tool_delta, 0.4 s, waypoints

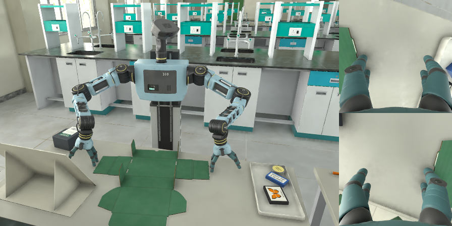R -457 741 1111, -22 97 3, 97 23 -9, 112, tips 19 -66 131, 19 66 131, -19 66 131, -19 -66 131. L 268 740 1040, 22 97 -2, 97 -22 -10, 112, tips 19 66 131, 19 -67 132, -19 -67 131, -19 66 131. Base. Camera 771, 0 40 92, 100 1 0

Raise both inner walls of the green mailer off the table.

R500511499499500500500t500500500i500500500m500499500r500500500 L500489499500500499500i500500500m500500500 B500500500
